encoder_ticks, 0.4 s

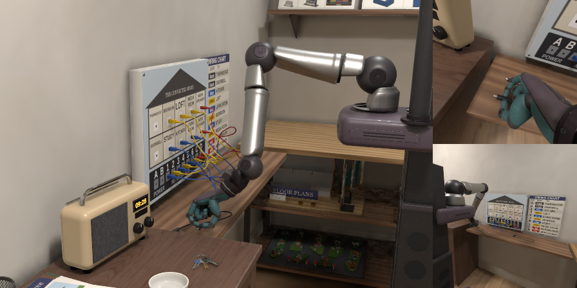R joints -6 83 28 96 19 -44 -6, 516 283 30, 6 39 -92, 99 -11 2, 1, tips 18 35 106, 20 56 108, 6 45 63, -10 43 56, -22 42 51. Torso joints 865. Base. Camera 32 1565 624, 31 -92 -24, -95 -32 1
1976,2991,2366,3143,2263,1549,1981,1,18,35,106,20,56,108,6,45,63,-10,43,56,-22,42,51,865,0,0,2048

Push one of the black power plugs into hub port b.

1965,2974,2377,3139,2452,1445,2010,0,19,42,102,21,48,103,6,45,63,-11,42,56,-21,42,51,865,0,0,2048
